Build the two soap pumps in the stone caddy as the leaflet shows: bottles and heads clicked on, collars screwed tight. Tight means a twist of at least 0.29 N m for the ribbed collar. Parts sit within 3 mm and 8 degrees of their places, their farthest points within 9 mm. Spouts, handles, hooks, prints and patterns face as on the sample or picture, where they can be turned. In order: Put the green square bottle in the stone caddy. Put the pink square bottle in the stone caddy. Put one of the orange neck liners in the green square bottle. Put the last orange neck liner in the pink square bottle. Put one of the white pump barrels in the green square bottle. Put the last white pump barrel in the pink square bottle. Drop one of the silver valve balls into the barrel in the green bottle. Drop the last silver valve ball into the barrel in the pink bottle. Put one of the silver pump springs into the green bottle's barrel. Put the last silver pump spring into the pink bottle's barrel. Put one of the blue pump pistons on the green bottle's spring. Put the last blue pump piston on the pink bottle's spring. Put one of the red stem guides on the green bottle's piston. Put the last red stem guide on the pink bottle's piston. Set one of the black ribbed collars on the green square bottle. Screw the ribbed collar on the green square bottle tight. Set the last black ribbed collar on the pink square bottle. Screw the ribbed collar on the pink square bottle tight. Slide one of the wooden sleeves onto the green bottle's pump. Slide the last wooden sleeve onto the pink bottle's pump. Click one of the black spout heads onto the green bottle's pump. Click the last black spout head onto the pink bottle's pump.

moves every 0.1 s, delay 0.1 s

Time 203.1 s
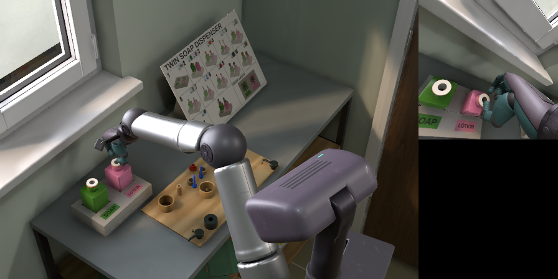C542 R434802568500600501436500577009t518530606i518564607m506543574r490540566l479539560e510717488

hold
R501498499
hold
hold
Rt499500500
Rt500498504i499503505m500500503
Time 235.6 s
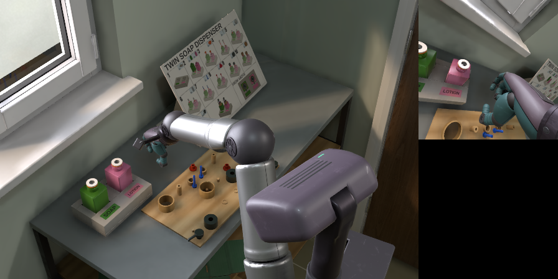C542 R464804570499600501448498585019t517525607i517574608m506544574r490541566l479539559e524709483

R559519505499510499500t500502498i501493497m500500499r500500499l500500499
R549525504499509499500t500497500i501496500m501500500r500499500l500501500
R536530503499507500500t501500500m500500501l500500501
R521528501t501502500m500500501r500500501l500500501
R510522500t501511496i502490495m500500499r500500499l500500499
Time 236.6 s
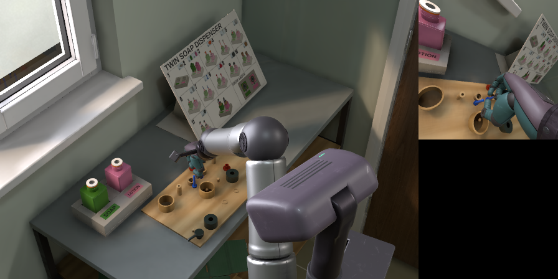C542 R490820572500600500461500592002t518534605i519559606m506544573r490540565l478539559e531711486

hold
R501503499
R501509499501500500500
R501515499
R500516499
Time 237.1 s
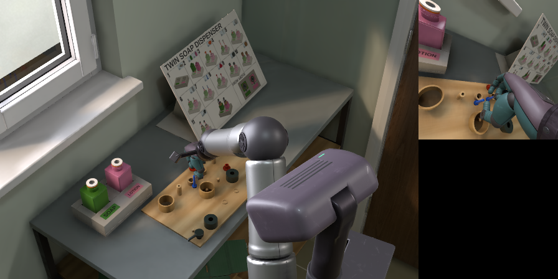C542 R490821572500600500461500592009t518530606i518565608m506544574r490540566l478539560e530711487

R500514499
R500511499
R500507499
hold
hold
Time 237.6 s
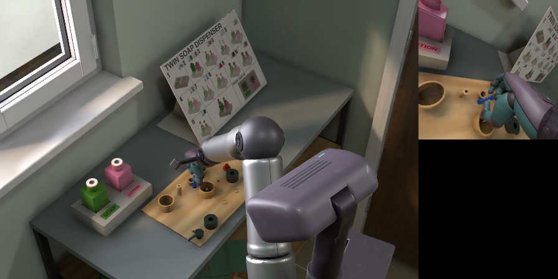C542 R490827572500600500461500592009t518530606i518565608m506544574r490540566l478539560e529714490

R501499499
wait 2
Rt500505500i500495500
hold
Ri501495500
Ri501495500
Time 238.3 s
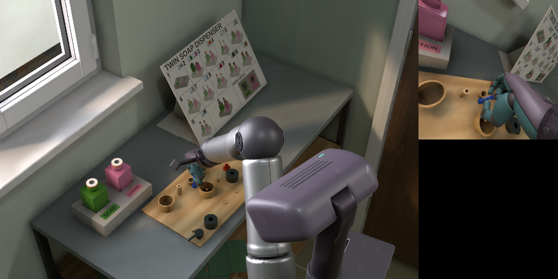C542 R490827572500600500461500592005t518533606i518561608m506544574r490540566l478539560e529714490

Ri501495500
Rt500497500i500495500
Rt500496500i500495500
Rt500498500
Rt500503499i500498498m500500499r500500499l501500499
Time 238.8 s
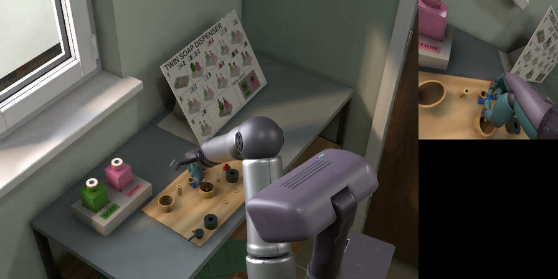C542 R490827572500600500461500592001t518532606i519555608m506544574r490540566l478539560e529714490

Rt500504500i501498499m499500500l501500500
Rt500501500i500499500
Rt500501499i500497499l500500499
Rt501503498i501495497m500500497r500500497l500500497
Rt500504498i501494497
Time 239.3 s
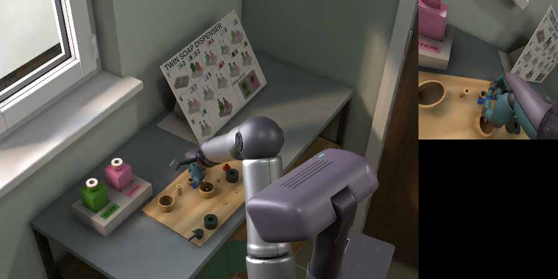C542 R490827572500600500461500592000t518534606i519553608m506543574r490540566l479539560e529714490

Rt500505498i501494497m501500497r500500497l501500497
Rm500500497r500500497l501501498
Rm500500497r500500497l501501498
Rm500500497r500500497l500500498
hold
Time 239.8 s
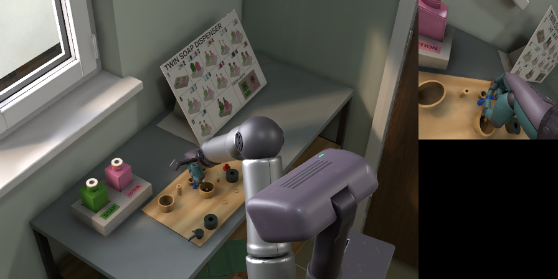C542 R490827572500600500461500592000t518535606i519552608m506544569r490540561l479540555e529714490

Rm500500497r500501497l500500498
hold
R501495499
R500489499m500500497r499501498l500501498
R500478499
R498468498
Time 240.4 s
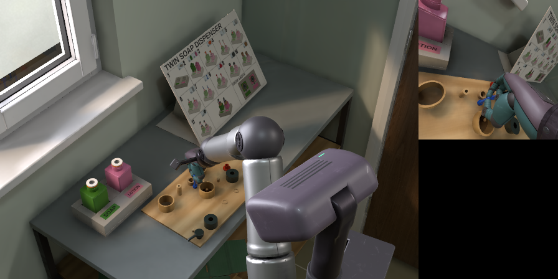C542 R490826572500600500461500592000t518535606i519552608m506544565r490541557l479540552e529713489

R490457495500498500500m500501499r500502499l500501499
R479451491500495500500
R465454487500492500500
R454463483500490500500
R447471480500490500500
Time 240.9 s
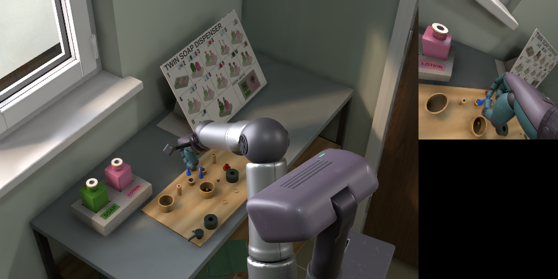C542 R484809570500600501457500590000t518535606i519552608m506545563r490543556l478542551e530707481

R443476479500489500500
R442477479500489500500
R442478479500489500500
R443478479500489500500
R442478478500489500500
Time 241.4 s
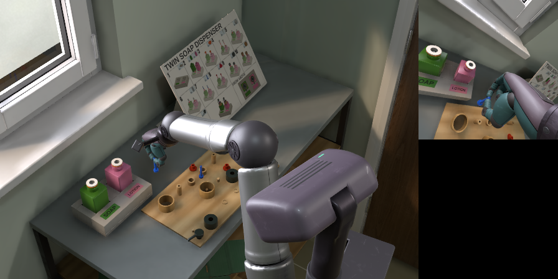C542 R460798562500600501443500582000t518535606i519552608m506545563r490543556l478542550e524706477

R442478478500489500500
R442478478500490501500
R442478479500490501500
R444481479500490501500e480509507
R451495482500492500500e479512509
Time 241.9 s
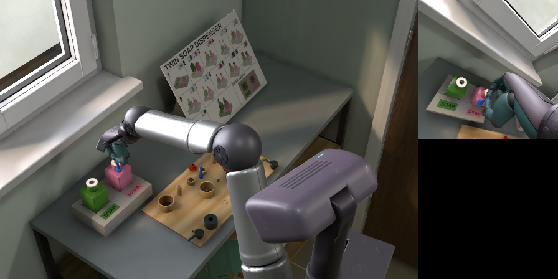C542 R435789553500600501431500572000t518535606i519552608m506545563r490543556l478542550e516708477

R461509485500494500500
R476518490
R489518495
R497512498
hold
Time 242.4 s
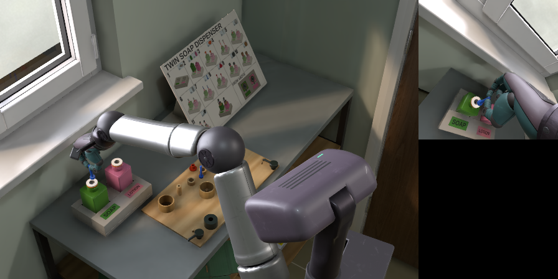C542 R419792547501600500425500566000t518535606i519552608m506545563r490543556l478542550e508712480

hold
hold
R501499500
hold
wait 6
R501501500503500504500
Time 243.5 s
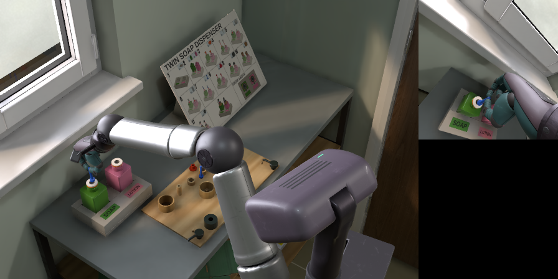C542 R419793547500600501425500566000t518535606i519552608m506545563r490543556l478542550e508712480

R501504500506500507500
R501505500
R501505499503500504500
R500504500
R501504500
